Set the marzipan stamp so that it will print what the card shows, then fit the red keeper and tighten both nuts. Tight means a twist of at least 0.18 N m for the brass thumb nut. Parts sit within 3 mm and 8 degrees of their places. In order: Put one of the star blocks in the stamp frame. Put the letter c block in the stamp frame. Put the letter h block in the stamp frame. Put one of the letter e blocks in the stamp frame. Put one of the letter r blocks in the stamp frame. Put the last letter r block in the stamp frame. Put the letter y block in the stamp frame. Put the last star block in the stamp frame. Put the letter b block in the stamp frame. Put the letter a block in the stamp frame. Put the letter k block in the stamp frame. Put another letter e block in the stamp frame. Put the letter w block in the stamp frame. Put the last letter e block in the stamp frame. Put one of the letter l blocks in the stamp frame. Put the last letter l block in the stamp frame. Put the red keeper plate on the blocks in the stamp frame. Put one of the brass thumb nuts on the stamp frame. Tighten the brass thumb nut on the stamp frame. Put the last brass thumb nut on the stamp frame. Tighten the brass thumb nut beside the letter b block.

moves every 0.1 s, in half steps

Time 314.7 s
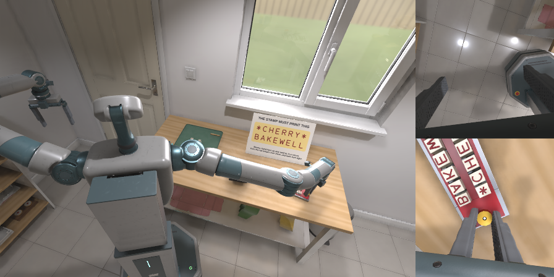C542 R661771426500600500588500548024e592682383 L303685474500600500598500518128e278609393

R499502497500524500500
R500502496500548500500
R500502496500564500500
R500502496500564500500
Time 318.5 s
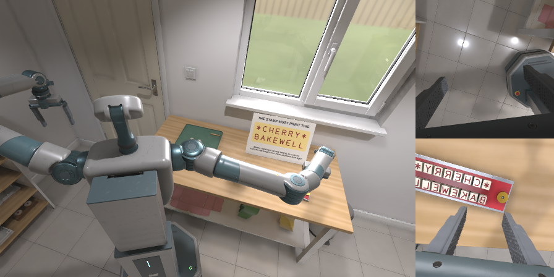C542 R650748425500600500594500467060e588671366 L303685474500600500598500518128e278609393

R438442489499456502500e479482449
R440446490499460502500
R448456492501474503500
R459466493
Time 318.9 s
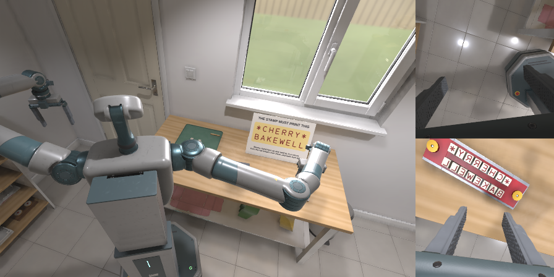C542 R640739423500600500599500490060e585667358 L303685474500600500598500518128e278609393

R476480494
hold
hold
R498498499500500500500
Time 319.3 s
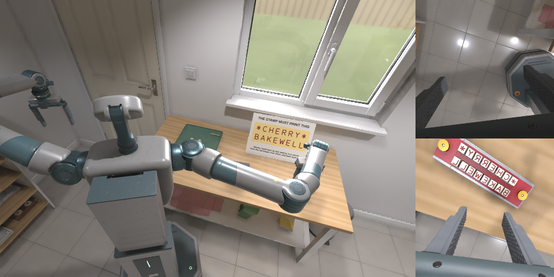C542 R637736423500600500600500491060e584666356 L303685474500600500598500518128e278609393

hold
hold
R499498497
hold
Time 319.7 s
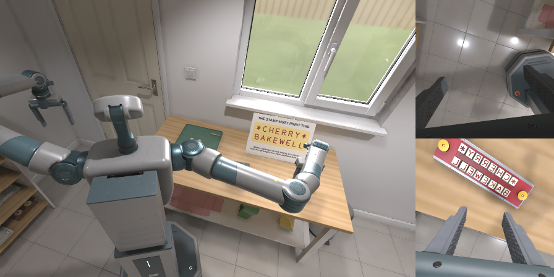C542 R637736423500600500600500491060e584666356 L303685474500600500598500518128e278609393

hold
hold
hold
hold
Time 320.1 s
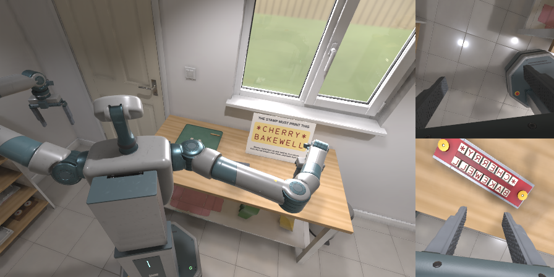C542 R637736423500600500600500491060e584666356 L303685474500600500598500518128e278609393

hold
hold
hold
hold
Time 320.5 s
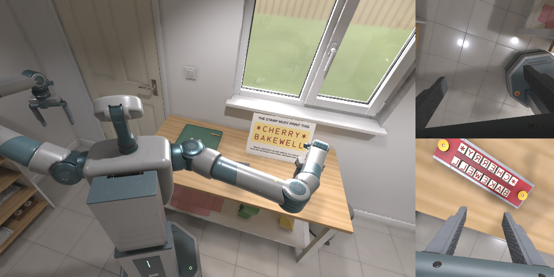C542 R637736423500600500600500491060e584666356 L303685474500600500598500518128e278609393

done
